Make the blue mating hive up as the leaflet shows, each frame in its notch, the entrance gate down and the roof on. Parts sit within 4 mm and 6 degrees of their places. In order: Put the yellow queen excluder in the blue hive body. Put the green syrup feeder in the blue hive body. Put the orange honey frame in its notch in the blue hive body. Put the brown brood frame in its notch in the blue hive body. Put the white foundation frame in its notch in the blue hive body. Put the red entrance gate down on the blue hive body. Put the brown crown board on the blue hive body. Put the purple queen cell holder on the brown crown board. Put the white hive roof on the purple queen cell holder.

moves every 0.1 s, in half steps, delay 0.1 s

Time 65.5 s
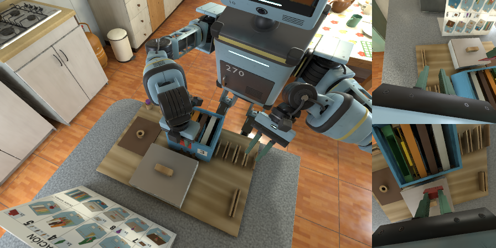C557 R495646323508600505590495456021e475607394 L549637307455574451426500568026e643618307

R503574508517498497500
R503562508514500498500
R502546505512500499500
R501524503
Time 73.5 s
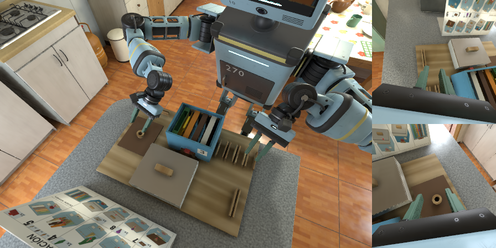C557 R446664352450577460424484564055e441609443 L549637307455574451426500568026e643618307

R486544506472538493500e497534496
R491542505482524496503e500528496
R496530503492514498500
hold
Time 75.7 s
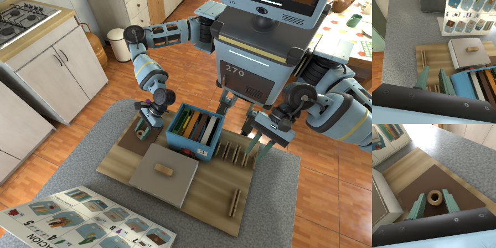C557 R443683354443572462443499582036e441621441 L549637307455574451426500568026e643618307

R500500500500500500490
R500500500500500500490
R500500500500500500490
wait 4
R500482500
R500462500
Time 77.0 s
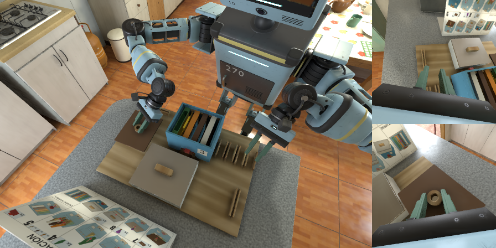C557 R444667354444572459440499580034e440615443 L549637307455574451426500568026e643618307

R538420499502466501500
R541434498502464501500
R540442500502464501500
R543436499500464500500
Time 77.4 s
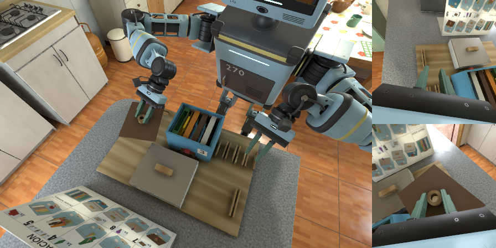C557 R451653354454572448424498565034e440607449 L549638307455574451426500568026e643617307

R543436499500464500500
R543438499502464501500e502472523
R542440500502464501500
R542444500502464501500
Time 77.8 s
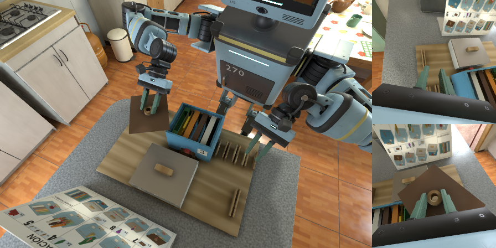C557 R462637353472572437408498539034e441602455 L549638307455575451426500568026e643618307

R544452501501464503500
R547462500499464502500
R550474502500462500500
R550486502502464501500
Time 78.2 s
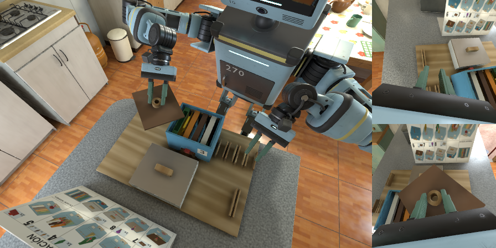C557 R472627353490572431401497511034e441599457 L549637307455574451426500568026e643618307

R553502501502464501500
R555514502500464500500e498506499
R556526503500464500500
R558534504499462502500
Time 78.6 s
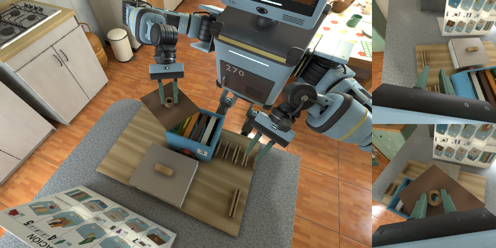C557 R484628354508572431401496484034e441600457 L549637307455574451426500568026e643618307

R558544504499462502500
R560546505500464500500
R559548507500464500500
R557548506499466502500
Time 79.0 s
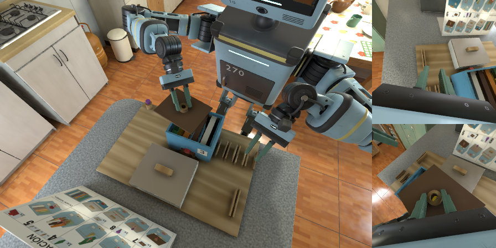C557 R497637355527572436410495457034e440605454 L549637307455574451426500568026e643618307

R538544503500476500500
R521536502500486500500e501510489
R508522502
hold
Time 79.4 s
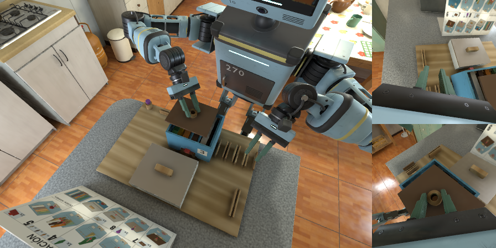C557 R504646355536572441418494443034e440609450 L549637307455574451426500568026e643617307

hold
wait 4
R501500498
R503500495
R503500490
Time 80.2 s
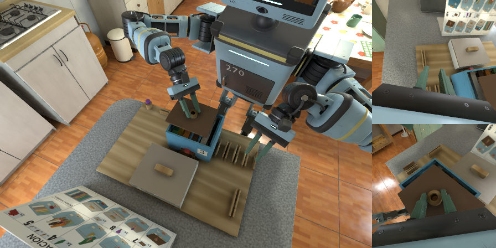C557 R504647355536572441418494443034e440609450 L549637307455574451426500568026e643617307

R503500488
R503498488
R503498488
R503498490
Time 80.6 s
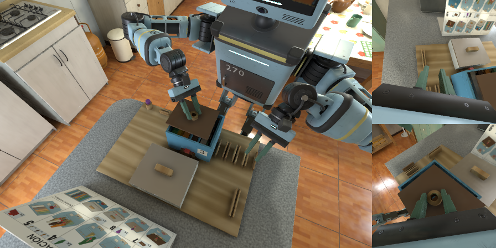C557 R505647353536572441418495443034e440609447 L549637307455574451426500568026e643617307

R504500491
R505500489
R503500488
R503498488
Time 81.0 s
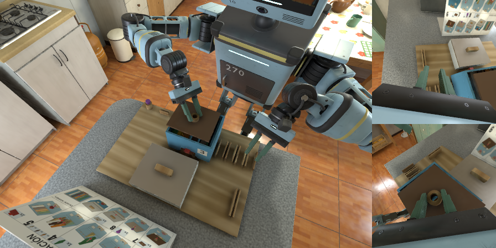C557 R506647351536572441418495443034e441609445 L549637307455574451426500568026e643617307

R503498490
R503498490
R503500490
R503504495
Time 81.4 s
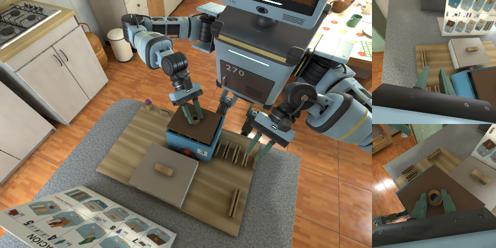C557 R506647348536572441418495443034e441609442 L549637307455574451426500568026e643617307

R501510498
R502510501
R505506503
R505502503
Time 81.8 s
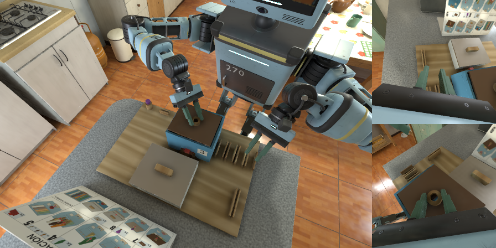C557 R507648347536572441418495443034e442610441 L549637307455574451426500568026e643617307

R504504500502500496500
R500506500503500495500
R500506500501500494500
R500504500501500494500
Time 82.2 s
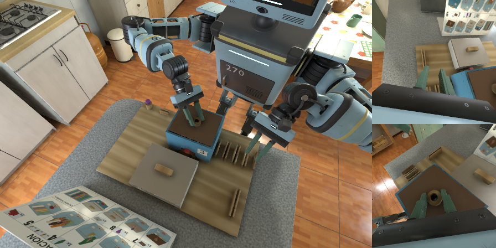C557 R508649348538572442418497443034e441610441 L549637307455574451426500568026e643617307

R498504499503500495500
R498506499502500496500
R498510499
R498508499501500498500
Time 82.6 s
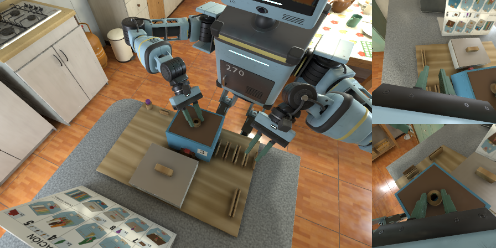C557 R507650347540571442418500443034e441612442 L549637307455574451426500568026e643617307

hold
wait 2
R498500499500500500500
hold
hold
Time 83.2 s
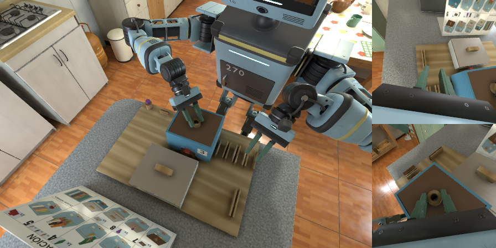C557 R507651347541570442418501443034e441613442 L549638307455574451426500568026e643618307

hold
R500500500
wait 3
R500500500500500500516
hold
hold
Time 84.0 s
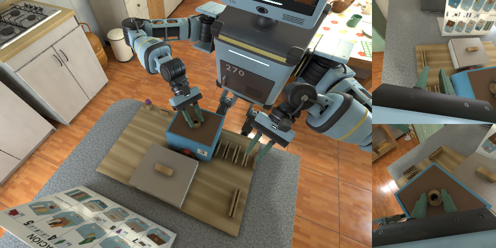C557 R507651347541570442418501443042e441613442 L549637307455574451426500568026e643617307

hold
R500498500
R499486502
R490474506502502501500
R466470524504510502500
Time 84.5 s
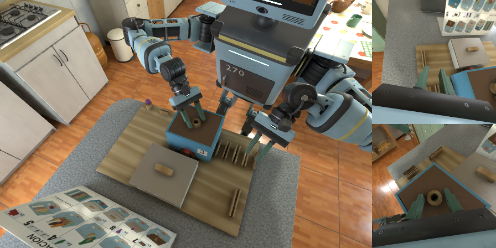C557 R507650347541570442418501443050e441612442 L549637307455574451426500568026e643617307

R443474544504520500500
R428480556502524501500
R422486560504526502497
R419494561504528502497e499500593
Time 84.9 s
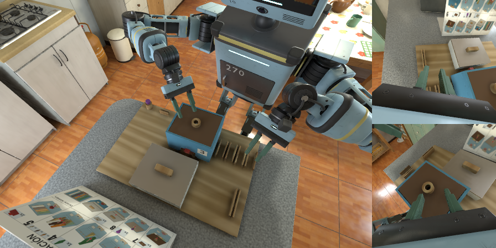C557 R496644356533572439411502454050e439610455 L549637307455574451426500568026e643617307

R419502561504528502500e505502596
R419516561504528500500
R420526559506528501500
R425540557506528501500
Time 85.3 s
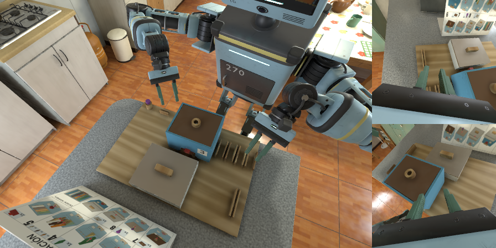C557 R478644369519574435403502474047e440612476 L549637307454574451426500568026e643617307

R428548556504528500500
R430554553504528500500
R433558552504526502500
R436554549504524502500
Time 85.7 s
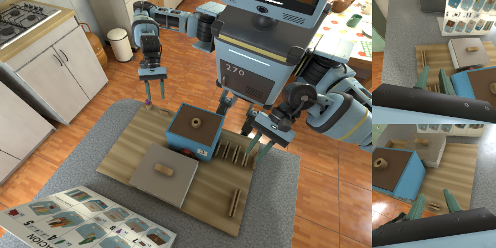C557 R462654382505577436400502495047e444617492 L549637307455574451426500568026e643617307

R442550545504524500500
R455538534504518500500
R469526523502512501500
R486512511
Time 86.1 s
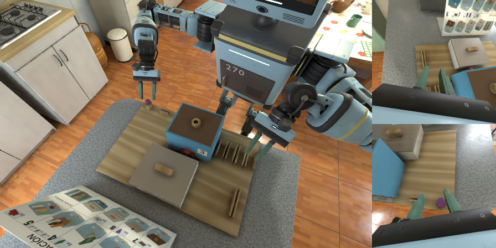C557 R450665392494579438401502512047e449620502 L549637307455574451426500568026e643617307

hold
R500500500
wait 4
R504514502500502500500
R506528505
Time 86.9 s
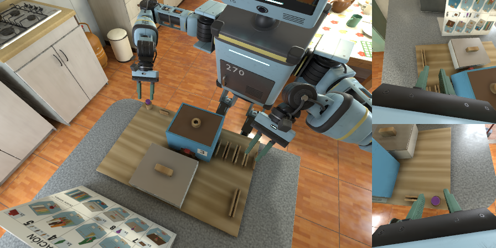C557 R448667393492579439401501514047e450620504 L549637307455574451426500568026e643617307

R505532507
R501528503
R500518500501500498500
hold
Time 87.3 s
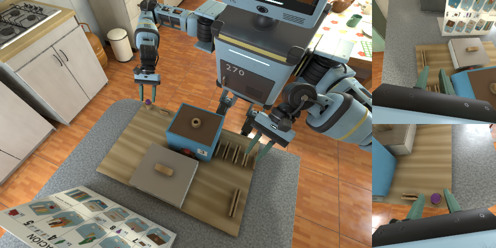C557 R449673394492579439401501515047e450621504 L549637307455574451426500568026e643617307

hold
R500498500500500500460
R500498500498500499460
R500500500500500500461
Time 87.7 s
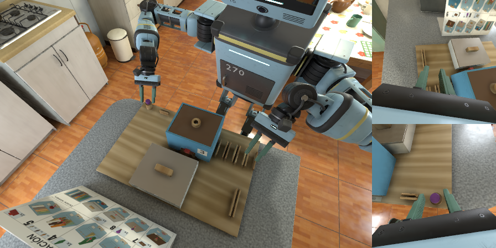C557 R449673394492579439401502515039e450621504 L549637307455574451426500568026e643617307

hold
R500502500500500500500
hold
hold
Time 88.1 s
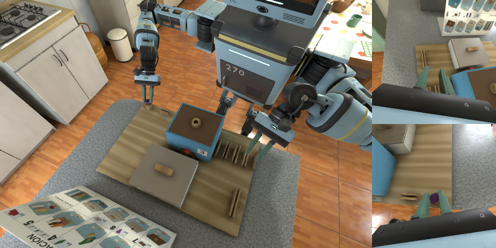C557 R449673394492579439401502515022e450621504 L549637307455574451426500568026e643617307

R500484500500500500506
R500460500
R500432500
R506416496
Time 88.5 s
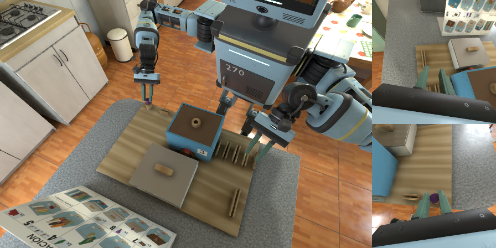C557 R449669394492579439401502515022e450621504 L549638307455574451426500568026e643617307

R524414483
R543422466
R559444451e466476428
R572462439e464470414
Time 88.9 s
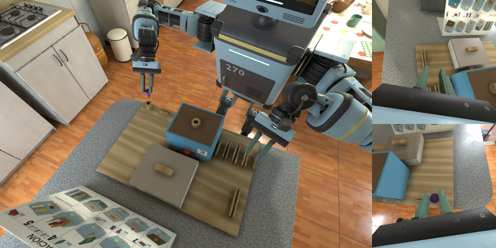C557 R453653392492579439401502515022e448618499 L549637308455574451426500568026e643617307

R577468437e469466398
R579470438e476464395
R577468437e484460390
R577470437e493460387
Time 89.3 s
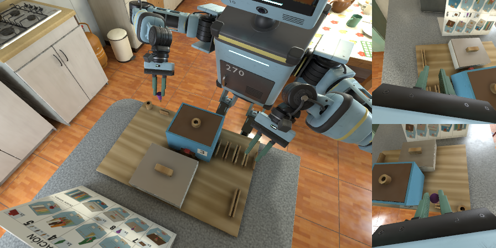C557 R471644377492579439401502515022e441611478 L549637307455574451426500568026e643617307

R579470438e502460385
R577470437e513458386
R577468437e524452392
R579472438
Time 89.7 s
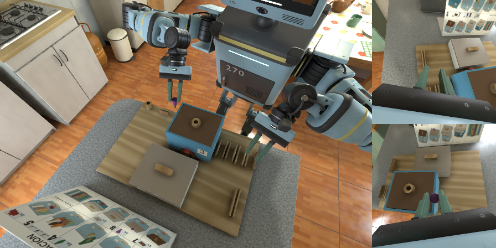C557 R485638365493579439401502515022e441602454 L549637307455574451426500568026e643617307

R574472440
R566482446
R543506466
R521524484
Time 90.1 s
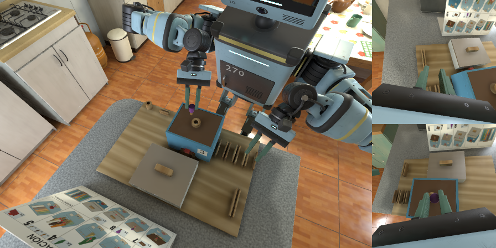C557 R503632350493579439401502515022e448594432 L549637307455574451426500568026e643618307

R504520495
R500508500
hold
hold
